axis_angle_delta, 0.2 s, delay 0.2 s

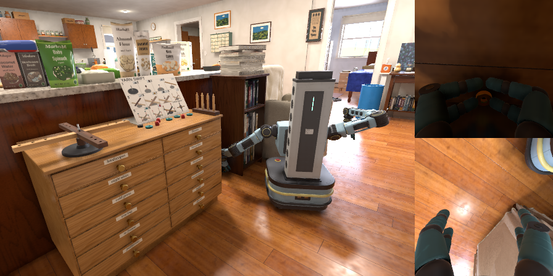R 322 -426 391, 0 0 -100, 0 100 0, 112, tips 19 -66 131, 19 66 131, -19 66 131, -19 -66 131. L 335 574 10, 8 -4 -100, 50 86 1, 3, tips 19 10 107, 19 -9 106, -19 -16 109, -19 16 110. Base. Camera -1543 416 1036, 93 15 -34, 15 -99 -3

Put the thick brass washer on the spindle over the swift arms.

right position: 0.0 0.0 0.0
left position: -1.0 0.6 0.1; gripper: 0.3; thumb: 0.0 0.0 0.0; index: 0.0 -0.1 0.0; middle: 0.0 0.6 -0.3; ring: 0.0 -0.8 -0.4
